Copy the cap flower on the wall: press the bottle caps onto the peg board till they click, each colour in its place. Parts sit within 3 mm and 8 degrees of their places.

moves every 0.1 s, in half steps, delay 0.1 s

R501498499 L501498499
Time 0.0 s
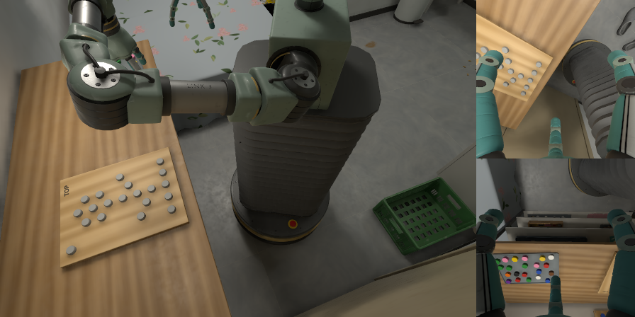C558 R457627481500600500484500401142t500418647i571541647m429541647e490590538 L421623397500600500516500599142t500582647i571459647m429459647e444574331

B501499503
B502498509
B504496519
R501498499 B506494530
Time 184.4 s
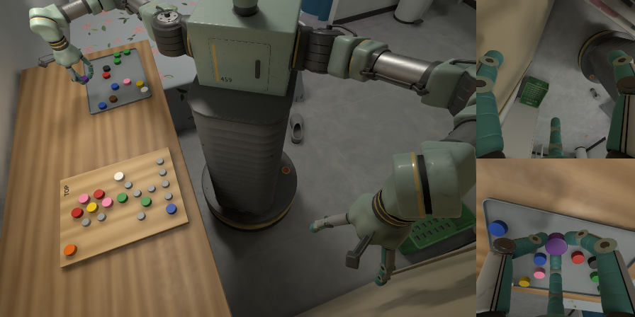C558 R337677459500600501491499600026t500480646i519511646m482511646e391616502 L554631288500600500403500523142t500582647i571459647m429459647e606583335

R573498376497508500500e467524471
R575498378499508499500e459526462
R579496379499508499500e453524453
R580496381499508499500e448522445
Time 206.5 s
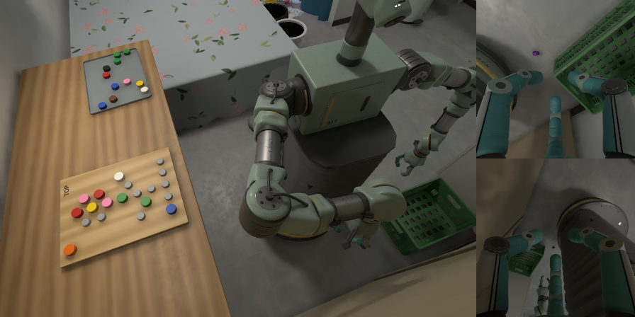C558 R576700310500600500467500594041t500471646i525514647m476514647e508626301 L703802419500600500599500514041t500528646i524486646m476486646e709676439

R497550500e500554500 L499550501e501554499
R497554500e501556499 L499554501e500558500
R497552500e501556499 L499552501e500556500
R499554501e501556499 L499552501e499556499
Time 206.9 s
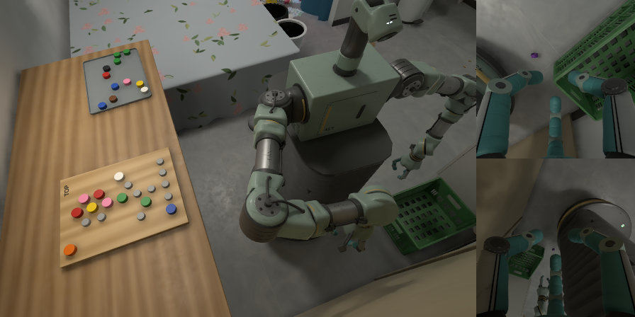C558 R576709310500600500467500594041t500471646i525514647m476514647e508635301 L702811419500600500599500514041t500528646i524486646m476486646e709685440

R497548503e501552499 L499546501e501550499
R499550501e503552500 L500548500e501552499
R499552501e503556500 L500552500e501556499
R499556501e501560499 L499556501e500560500
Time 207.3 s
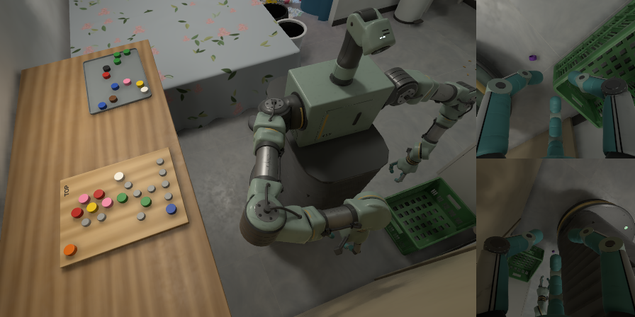C558 R576716310500600500467500594041t500471646i525514647m476514647e508642301 L703819419500600500599500514041t500528646i524486646m476486646e709691439

R499556501e501560499 L499556501e499560499
R499552501e501556499 L499550501e500554500
R499550501e501554499 L499548499e501554499
R499550501e500554500 L499548499e501554499
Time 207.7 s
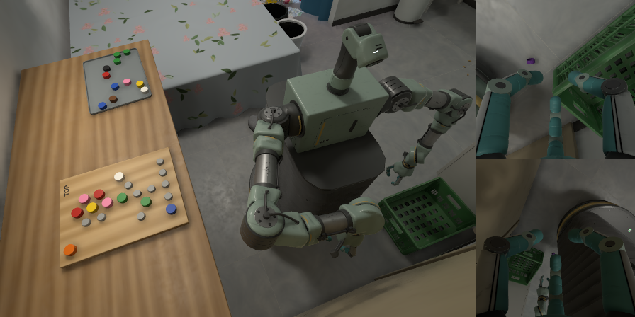C558 R576725310500600500467500594041t500471646i525514647m476514647e508651301 L702828419500600500599500514041t500528646i524486646m476486646e709701439

R499550501e500554500 L500550500e501554499
R497546500e500550500 L499546501e503550500
R497538500e501544501 L499538501e504542502
R497528500e500534500 L499526501e504532499
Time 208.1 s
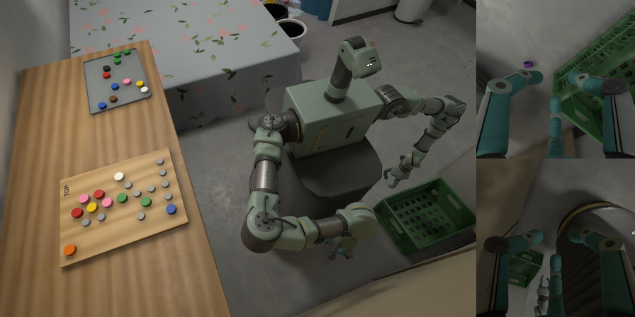C558 R576735310500600500467500594041t500471646i525514647m476514647e508662301 L703837419500600500599500514041t500528646i524486646m476486646e710711440

R499516501 L499516501e501520501
hold
R499502501
hold
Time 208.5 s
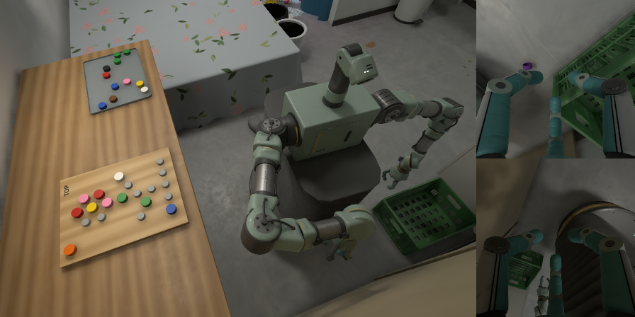C558 R576737310500600500467500594041t500471646i525514647m476514647e508664301 L702839420500600500599500514041t500528646i524486646m476486646e710713440

hold
L483506499
L466516502500498500500
L442532502
L428544505500496500500
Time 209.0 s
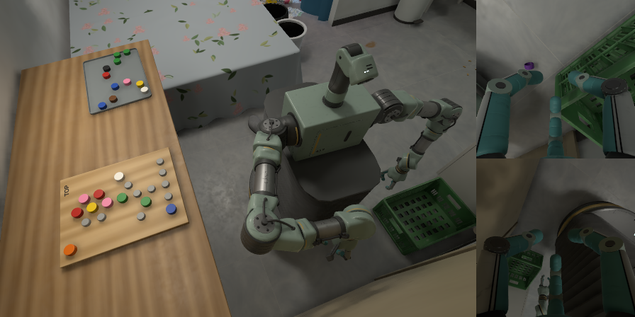C558 R576737310500600500467500594041t500471646i525514647m476514647e508664301 L698842420500600500599500515041t500528646i524486646m476486646e709716440

L419558505
L421566503499496499500
L429574501499496499500
L436580499499496499500e439588511
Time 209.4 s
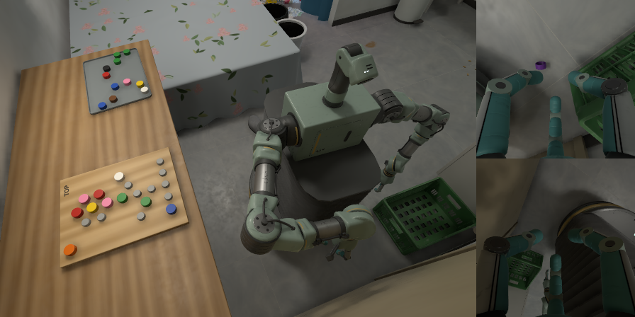C558 R576737310500600500467500594041t500471646i525514647m476514647e508664301 L687850420500600500599500517041t500528646i524486646m476486646e704725442

L445586497500496500500
L451588497500496500500
L462578495500496500500
L473562495
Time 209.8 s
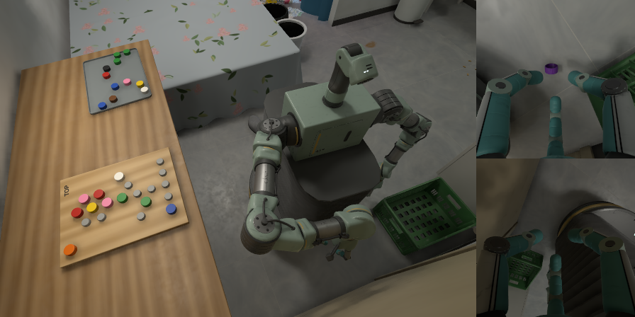C558 R576737310500600500467500594041t500471646i525514647m476514647e508664301 L677866420499600500598501519041t500528646i524486646m476486646e691742442

L485538495
hold
hold
hold
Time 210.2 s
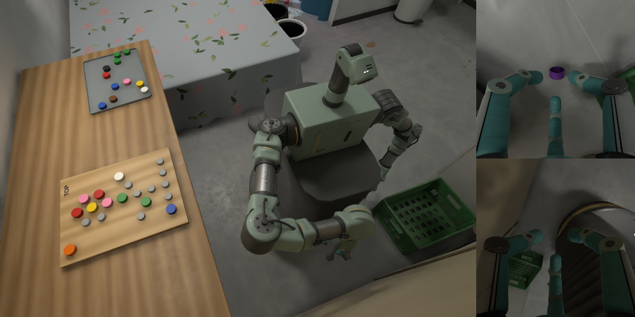C558 R576737310500600500467500594041t500471646i525514647m476514647e508664301 L675872419500600500598500520041t500528646i524486646m476486646e688747441

L500498500
hold
L500500500t500509500i508496500m492496500
L501504501t500510500i509495500m492495500
L503512503
L504518504m496498500
L504522504i501499500
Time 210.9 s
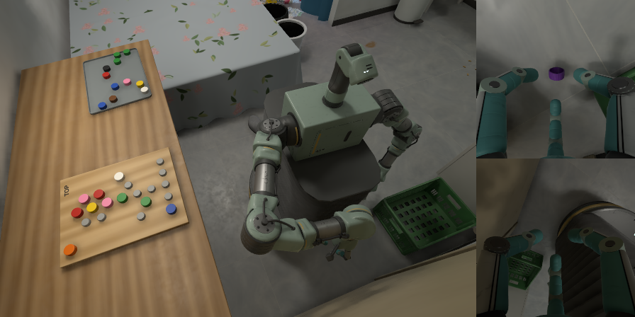C558 R576737310500600500467500594041t500471646i525514647m476514647e508664301 L676873419500600500598500520058t500538647i532481646m468481646e686748440

L504522504
L504526504
L500534503
L500536503
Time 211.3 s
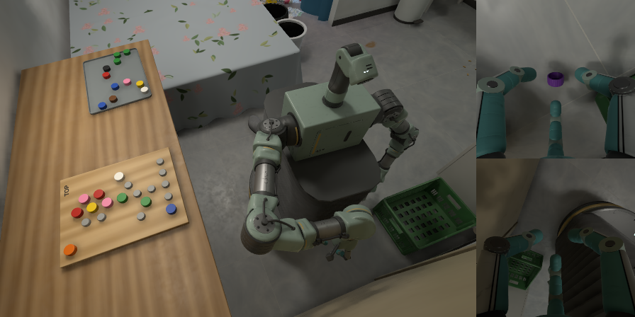C558 R576737310500600500467500594041t500471646i525514647m476514647e508664301 L676877420500600500598501520060t500538647i533481646m467481646e684750439

L500534503
L501524504
L503514509
L504506513
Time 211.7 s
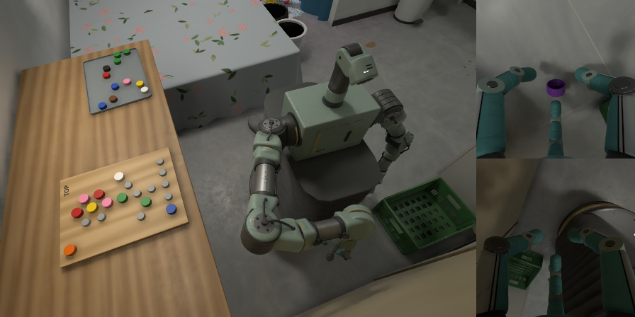C558 R576737310500600500467500594041t500471646i525514647m476514647e508664301 L677883420500600500598500520060t500538646i533481646m467481646e679755435

L504500516
L505498517
L505498520
L508498520
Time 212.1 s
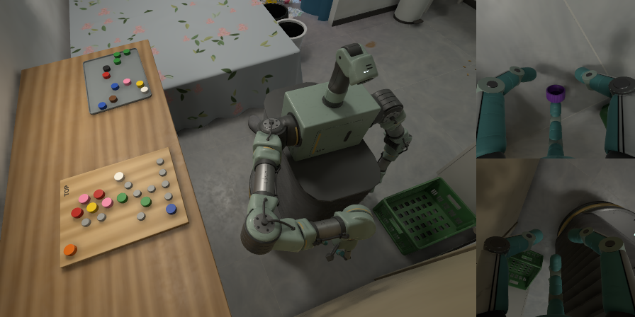C558 R576737310500600500467500594041t500471646i525514647m476514647e508664301 L677883423500600500598500520060t500538646i533481646m467481646e679755436

L506498521
L506494519
L504490513
L499482496t500495500i493504500m504502500e515486508
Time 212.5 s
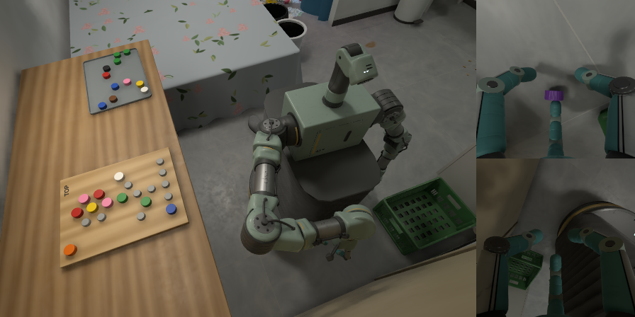C558 R576737310500600500467500594041t500471646i525514647m476514647e508664301 L678884426500600500598500520060t500538646i533481646m467481646e679755437

L490474471i492505500e521484502
L486468461t500495500i496502500m504502500e525480501
L490464469t500495500i496502500m504502500e524478505
L495470486t500495500m504502500e520482509
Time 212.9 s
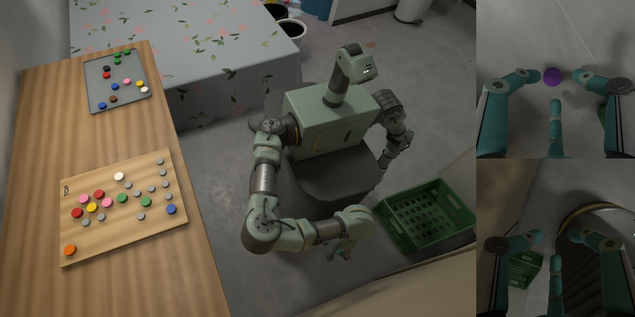C558 R576737310500600500467500594041t500471646i525514647m476514647e508664301 L677880422500600500598500520049t500533646i527484646m471483646e682752438

Lm504502500e512488507
Lt500495499i494504498m506504498
Lt500484494i480512491m520511491
Lt500495498i495504498m505503498
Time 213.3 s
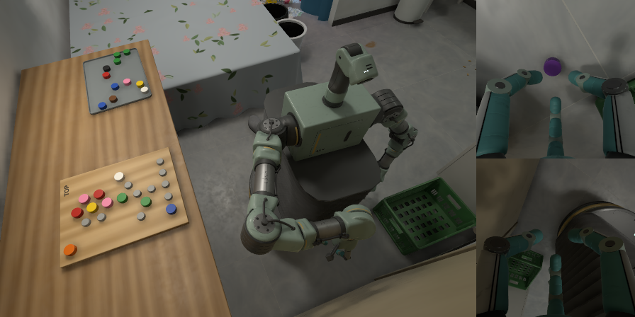C558 R576737310500600500467500594041t500471646i525514647m476514647e508664301 L677877421500600500598500520038t500527646i523487646m476486646e684750439

Lt500504501i505497502m496498502
Lt500510504
hold
hold
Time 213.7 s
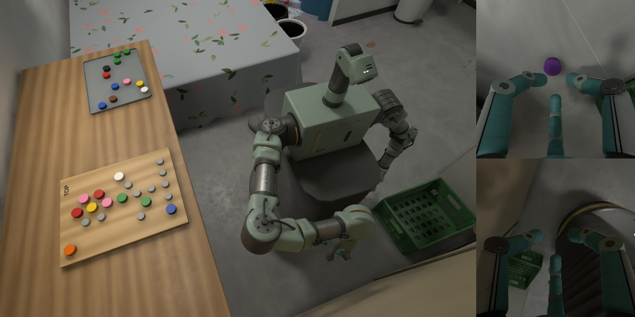C558 R576737310500600500467500594041t500471646i525514647m476514647e508664301 L677877421500600500598500520037t500527646i523487646m477487646e684750439

hold
hold
L498504510
L495514518
L495524521
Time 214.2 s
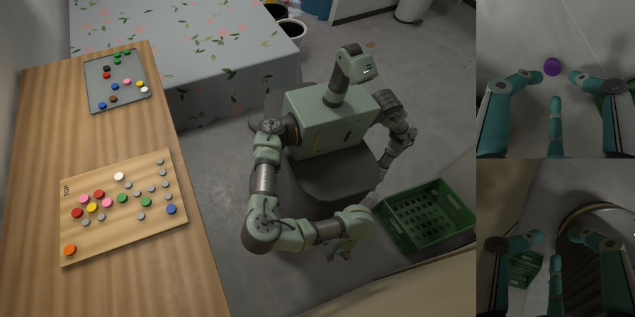C558 R576737310500600500467500594041t500471646i525514647m476514647e508664301 L677878422500600500598500520041t500529647i524486646m476486646e683751439

L495532513
L497538506
L499540501t500495499i497502500m503501500
L500534500t500494499i496502500m504502500
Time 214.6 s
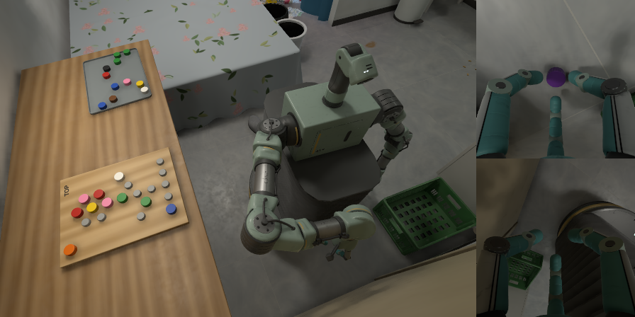C558 R576737310500600500467500594041t500471646i525514647m476514647e508664301 L676884424499600500598501520040t500528647i524486646m476486646e678756436

L500524500t500495500i496502500
L501514499t500496500i496502500m504502500
L501506499t500496500i496502500m503502500
Li496502500m503502500
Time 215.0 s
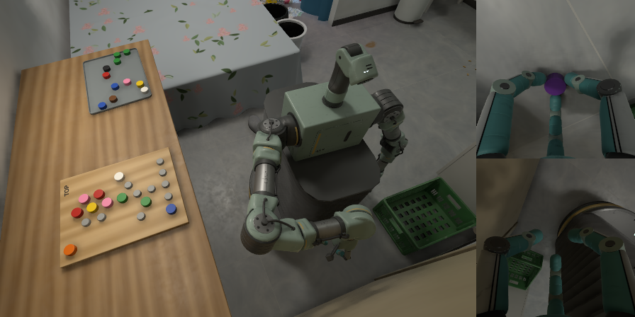C558 R576737310500600500467500594041t500471646i525514647m476514647e508664301 L676888424500600500598500520030t500522646i520488647m480488646e674759432

L500496500t500498499i497502499m502502499
Lt500495497i492505496m508505496
L499492501t500491496i488508494m513507494
L501480501t500490496i487508494m513507494
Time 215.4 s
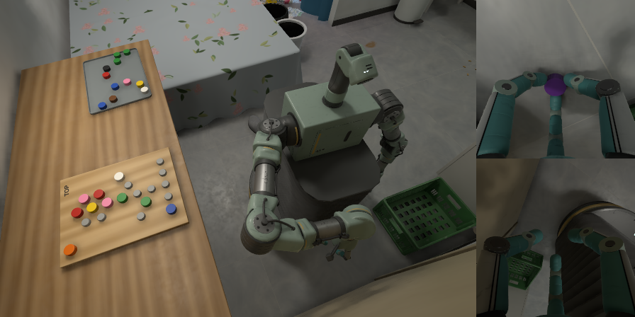C558 R576737310500600500467500594041t500471646i525514647m476514647e508664301 L676887424500600500598500520027t500521646i519489646m481489646e674759433

L503462500i488507494e534470531
L506438500t500492497i489505495m509505496e554450546
L509418497t500494498i491504496m507504497e568436552
L513404496e572426550
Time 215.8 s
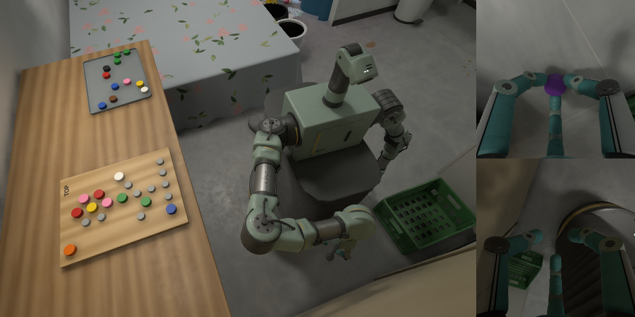C558 R576737310500600500467500594041t500471646i525514647m476514647e508664301 L677880424500600500598500520026t500521646i519489646m482489646e682752439

L514400495i491505496e571422540
L519398494500506500500t500492497i490506495m509506496
L521400494500516500500t500491496i488506494m511506495
L529402490500528500500i488507494m511507495
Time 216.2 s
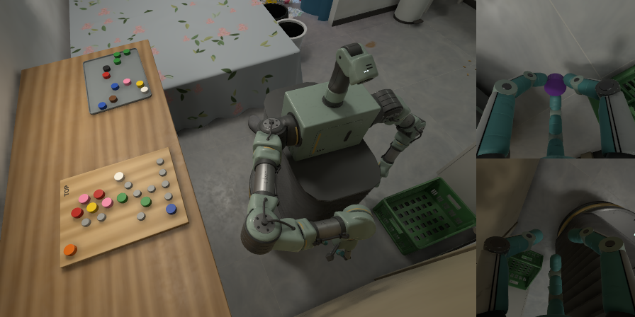C558 R576737310500600500467500594041t500471646i525514647m476514647e508664301 L680863423500600500599500517026t500521646i518489646m482489646e693739445

L534406490500538500500
L544410486500546500500t500494498i492504497m507504497
L550416480499548501500
L555422471499548501500
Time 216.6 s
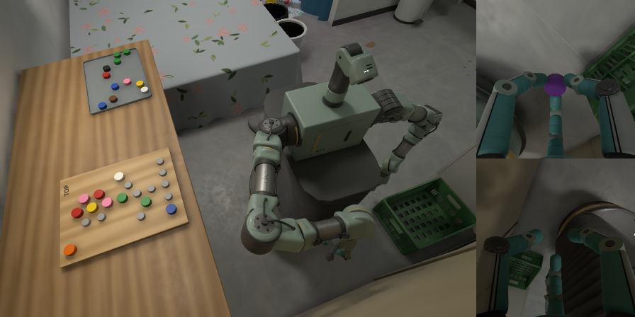C558 R576737310500600500467500594041t500471646i525514647m476514647e508664301 L686849421500600500600500494027t500521646i519489646m481489646e703726444

L555426462500548500500i492505496
L552430451500548500500
L547434442500548500500
L540440432500548500500
